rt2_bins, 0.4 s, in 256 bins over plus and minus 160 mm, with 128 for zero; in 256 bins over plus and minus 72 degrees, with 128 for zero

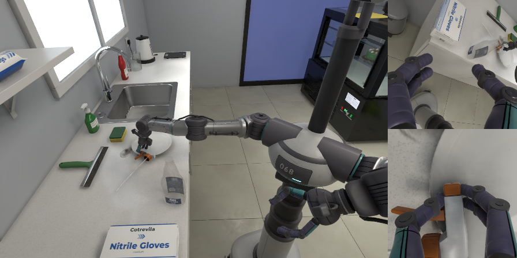R 317 -595 29, 12 -29 -95, -96 -29 -4, 10, tips 0 -10 95, 8 11 96, -8 13 96. L 406 73 328, 40 -68 -62, -48 -73 48, 37, tips 0 25 96, 8 -24 97, -8 -24 97. Camera 667 133 698, -56 -58 -59, -70 71 -5

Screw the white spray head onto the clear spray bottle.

0 127 127 132 128 128 128 255 128 128 128 128 127 128 128 127 128 128 128 132 128 128 128 139 128 128 128 128 128 128 128 128 128
